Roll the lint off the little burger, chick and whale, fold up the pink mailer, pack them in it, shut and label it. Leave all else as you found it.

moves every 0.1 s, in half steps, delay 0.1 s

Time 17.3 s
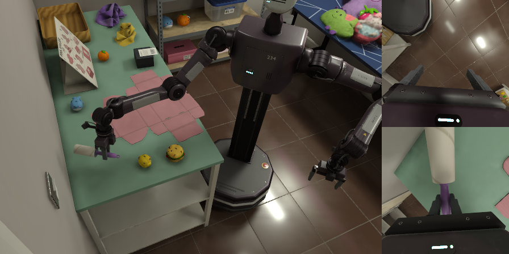C550 R416795452495597475517526595021e492743516 L669810432500600500593500463110e715709481

R439450541490530502500e474480517
R447440534489530504500e474480517
R461436526488528507500e482490516
R479434513488522507500e493496509
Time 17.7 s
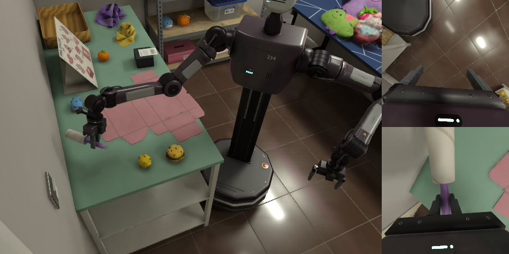C550 R405786459489595470534532588021e488741520 L669810432500600500593500463110e715709481

R500438496488516507500e499500503
R523444482488510507500e506506498
R539456474488506507500e511512496
R550468469487500505500e512512497
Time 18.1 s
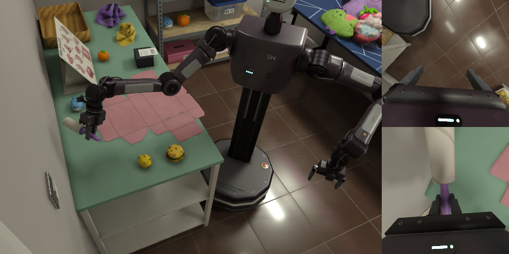C550 R403771459478590463545543578021e488741521 L669810432500600500593500463110e714709481

R561480470489496504500e509512501
R571490468491492504500e508516510
R586498466491490504500e510522520
R601506467489486504500e510530541
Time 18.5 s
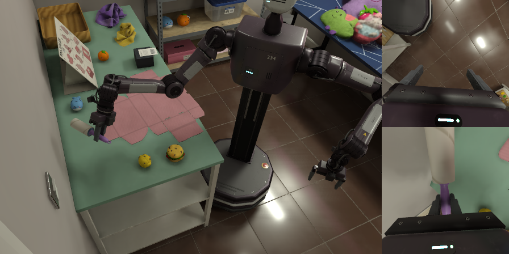C550 R415767452474585455542552574021e491745521 L669810432500600500593500463110e715709481

R611516471489484504500e503534563
R614524479491482504500e498532578
R613528486492482501500e490518590
R610530491492482501500e484504596
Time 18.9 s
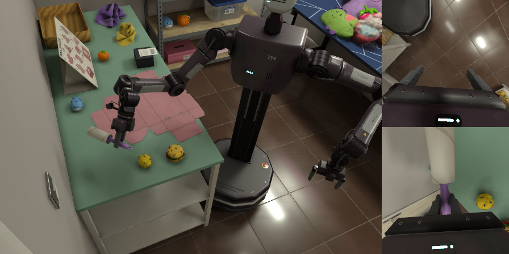C550 R438770446476581446532559574021e492753534 L669810432500600500593500463110e715709481

R609532498492482501500e481492598
R611534504490484502500e478480597
R611532510490484502500e476466591
R612532516492482501500e475458579
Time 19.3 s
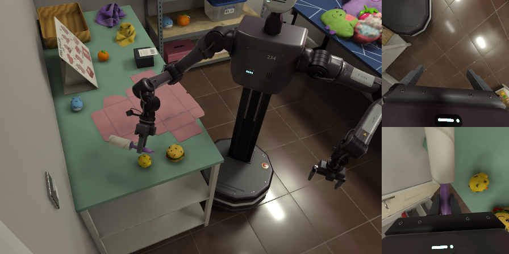C550 R462776445481577439522564574021e488751555 L669810432500600500593500463110e714709481

R607530520492484501500e478456564
R596528525494486500500e482462552
R585522525494488500500e488468539
R572518525494490500500e493474531
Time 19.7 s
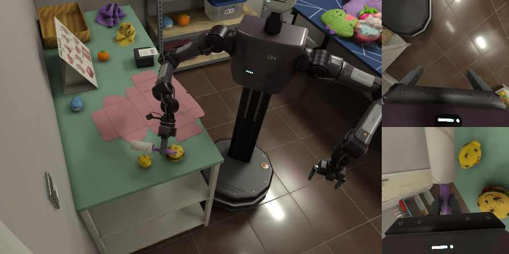C550 R485783448488574433513568572021e484743570 L669810432500600500593500463110e714709481

R561514523496492501500e494480524
R549510521496494501500e500486515
R539508517497496499500e499490513
R527506513497496499500
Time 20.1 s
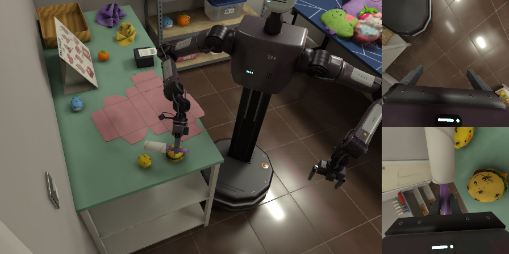C550 R499787453492571431509570571021e483738576 L669810432500600500593500463110e714709481

R516502509
R507500506
hold
hold
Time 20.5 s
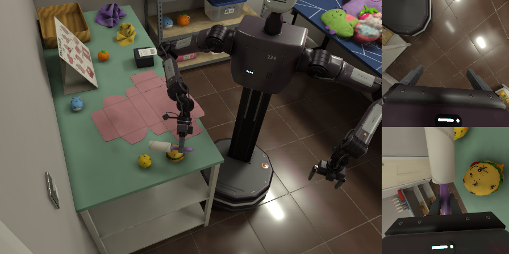C550 R503788455493571430508571570021e483737578 L669810432500600500593500463110e714709481

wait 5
R499500503
L499498503500502500500
L496498501501504502500
L494498500499510503500
L491498499499514503500
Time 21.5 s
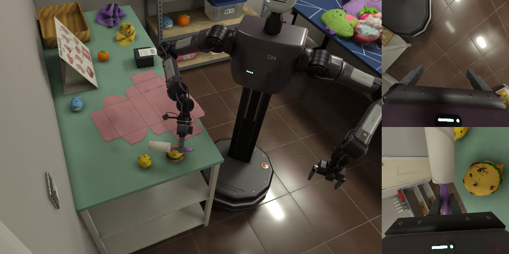C550 R503788455493571430508571570021e483737578 L669810432500600501593500462110e714710481

L487498499498520505500e496504495
L481498497498524507500e499502496
L477498496498528507500e498504494
L474498495497532508500
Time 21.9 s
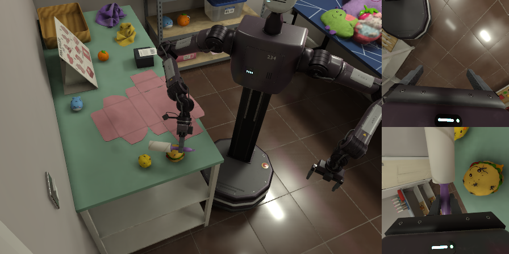C550 R503788455493571430508571570021e483737578 L666810431496600500586504449110e714710481

L472496494495538510500
L467496494495542510500e495510493
L464496491494546511500e494508490
L459494488492550512500e491514488
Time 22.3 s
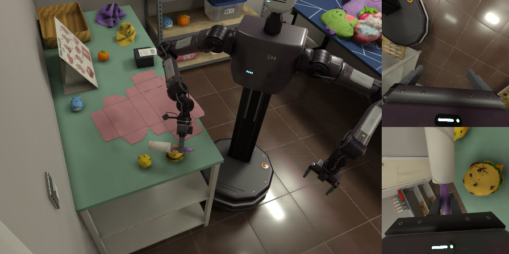C550 R503788455493571430508571570021e483737578 L660810429489599500568507427110e713712480

L457494489490554513500e492514490
L455492490488558513500e491512488
L454490488485562512500e490510485
L452488487484564513500e488508481
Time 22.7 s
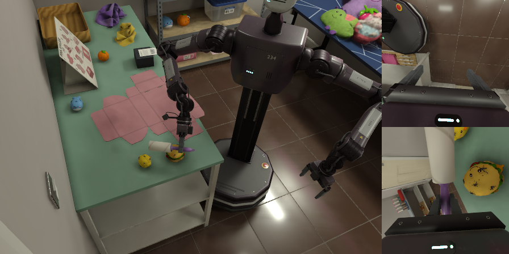C550 R503788455493571430508571570021e483737578 L652809427481598499537506407110e712714477

L449484486480566514500e489506483
L449482486477568513500e489504483
L447482486475570514500e487502479
L448480484473572513500e487500477
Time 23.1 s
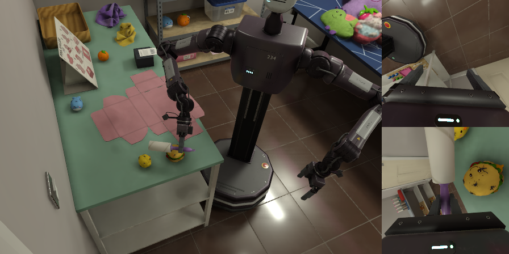C550 R503788455493571430508571570021e483737578 L641806423470595498488495401110e710715474

L448478484470574512500e484504476
L451474485469574510500e484500476
L453474484468572511500e487492477
L455472483466572511500e487492477
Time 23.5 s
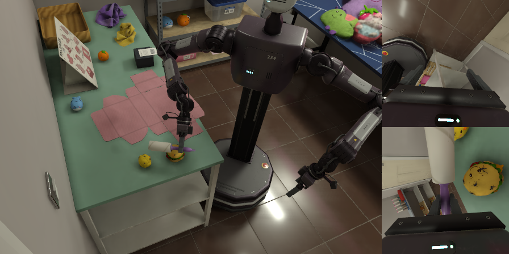C550 R503788455493571430508571570021e483737578 L629802419461592498440473425110e707714469

L458472486465572509500e487490479
L460470486462570508500e484490476
L464470484462570508500e484486476
L466470485462568506500e488484481
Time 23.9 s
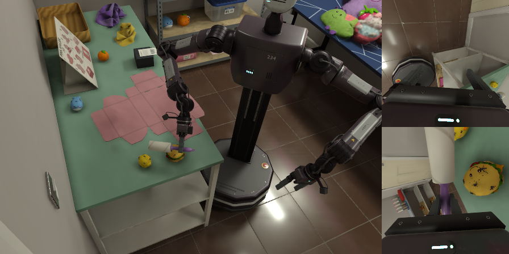C550 R503788455493571430508571570021e483736578 L618795415452588499413453483110e704712464

L471470486460564507500e488484481
L475470486462562506500e489480483
L479470485463560504500e486480482
L482472486463556504500e486484482
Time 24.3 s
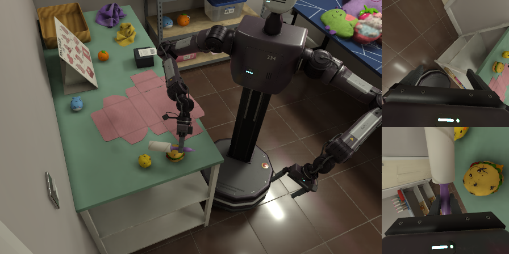C550 R503788455493571430508571570021e483737578 L612790412448585499420451534110e702708460

L484474487465554503500e491482488
L487474488467550502500e490482487
L489474489468546502500e491480488
L492476490470542501500e491476488
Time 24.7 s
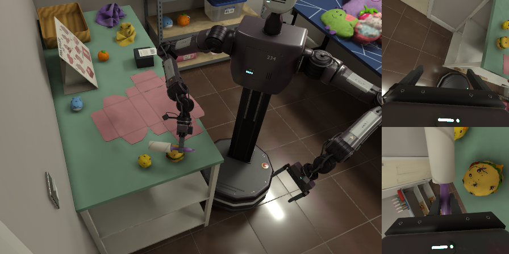C550 R503788455493571430508571570021e483737578 L608784408445583498448467579110e700704458

L496478491473538502500e494480491
L496480491477534501500e493488492
R501498502 L496482491478528500500e494488491
L497484493481524501500e494486496
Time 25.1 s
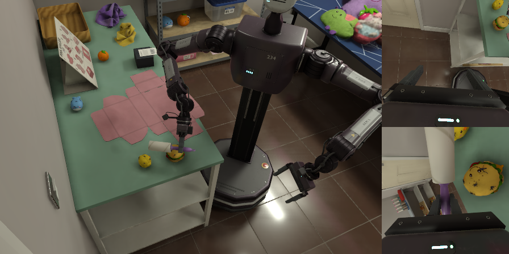C550 R503788455493571430508571570021e483737578 L607779405443582498474485596110e699699456

L499486496485520500500e494488496
L501490497487516501500e497490497
L501492497491512499500
L501494497494508500500
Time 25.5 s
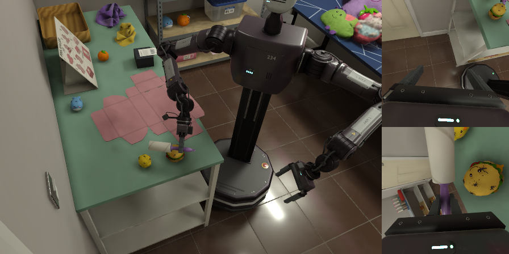C550 R503788455493571430508571570021e483737578 L606776404443582497489496599110e699697456

hold
hold
hold
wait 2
L500498506
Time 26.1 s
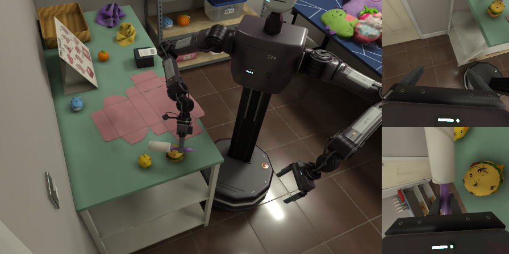C550 R503788455493571430508571570021e483736578 L606776403443582497494500600110e698696456

hold
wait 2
L501498502
R502498499 B500500499
R504498499500498500500 B499500497
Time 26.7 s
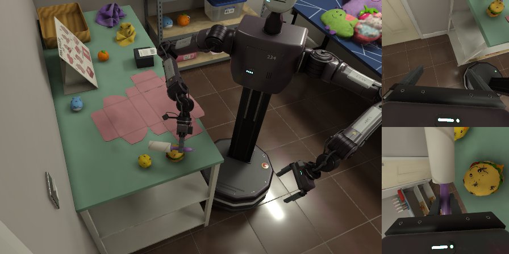C550 R503788455493571430508571570021e483736578 L606776404443582497494500600110e699696456

R505500496 B499500496
R505498496500498500500 B499500495
R506498493 B499500494
R507500491500496500500 B499500493
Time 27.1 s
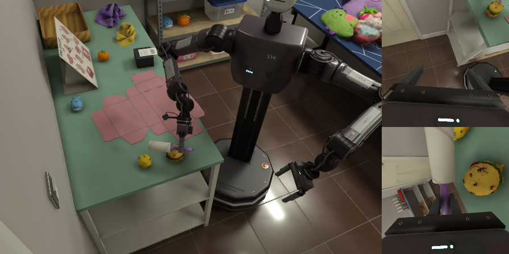C550 R503788455494571430508571570021e484738578 L605775404443582497495500600110e698696456

R510500487 B499500492
R512498486498496501500 B499501491
R513498486499496503500 B498501489
R513498484501496502500 L501498502 B498501488
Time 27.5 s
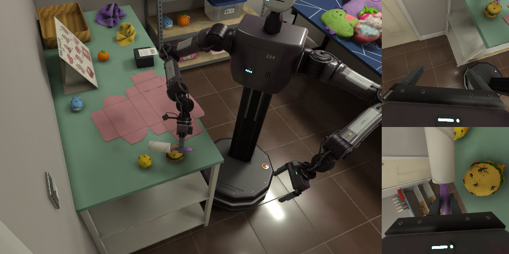C550 R503788455494571429507571570021e485741579 L601776404443582499498500600110e696696454

R513496481500494500500 B498500487
R515498480500494500500 B498500487
R517500479500494500500 B498500486
R518498478500494500500 B498501484
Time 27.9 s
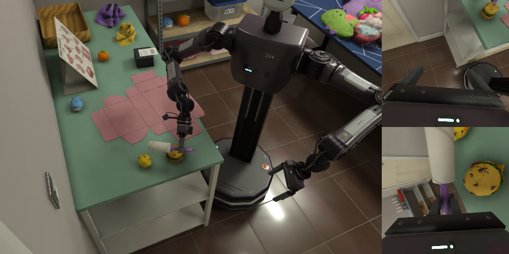C550 R503788455493571430507571571021e488745579 L596775405442582501501500600110e693696451

R522498476500494500500 B497501483
R520498474500492500500 B497501482
R520498474498492501500 B497501482
R523498471498492501500 B497501481
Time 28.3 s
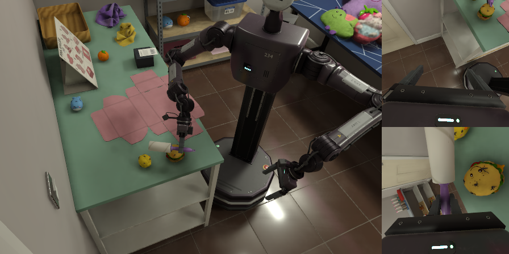C550 R503788454493571430507570571021e492749579 L590776406443582504506500600110e689696447

R522498469500492500500 B497500480
R524498470500492500500 B497500479
R524498469500492500500 B497501479
R525498468500492500500 B497501479
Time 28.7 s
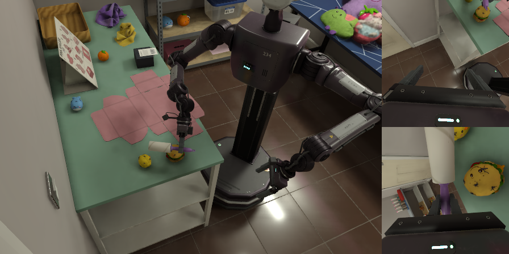C550 R503788455493571430507570571021e496752580 L581776409443582508513500599110e683696443

R526498466500490500500 B497501478
R528498467500490500500 B496501477
R526498464499490498500 B496501476
R527498466498490501500 B496501476
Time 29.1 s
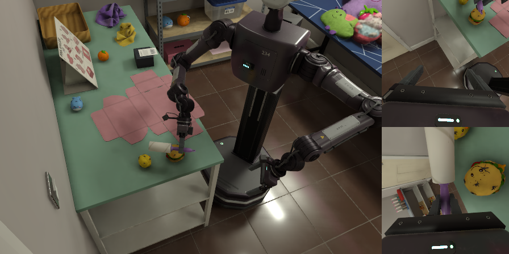C550 R503788454494571430507570571021e500755579 L573776411444582512520500598110e677696439

R528498464498490501500 B496501476
R530498464500490500500 B496501476
R528498464500492500500 B497501476
R527498464500492500500 B497501476
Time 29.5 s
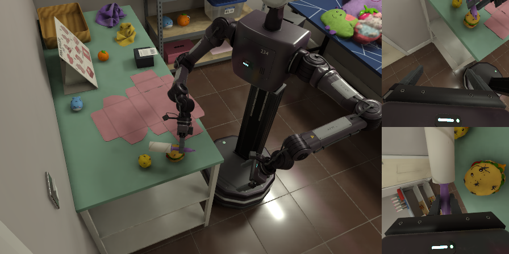C550 R503788454494571430507571570021e504757579 L565775415445582515526500596110e670696435

R528498462500490500500 B496501475
R529496463500490500500 B496501475
R531496465500490500500 B496501475
R530498465499490501500 B496501476
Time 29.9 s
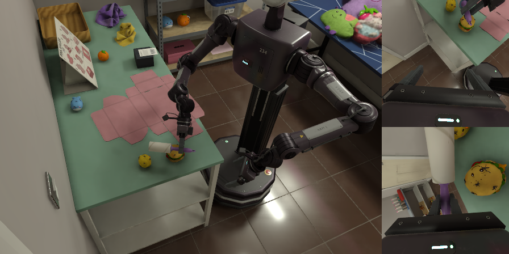C550 R503788454494571430507570571021e508757578 L556776419446582520534500594110e662696431

R526498464499490501500 B496501476
R527498465500490500500 B496501476
R527498465499490499500 B496501476
R527498466498490499500 B497501476
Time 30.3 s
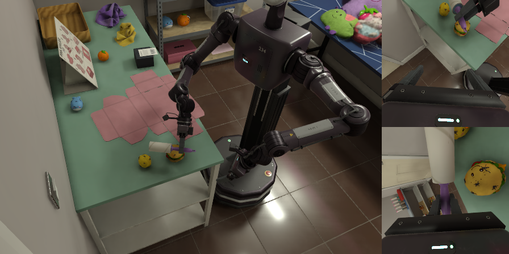C550 R503788454494571430507570571021e512757578 L547776425448582524541500591110e654696428

R528496466500490500500 B497501477
R528498466500492500500 B497501478
R526498467500492500500 B496501478
R524496468499492502500 B496501478
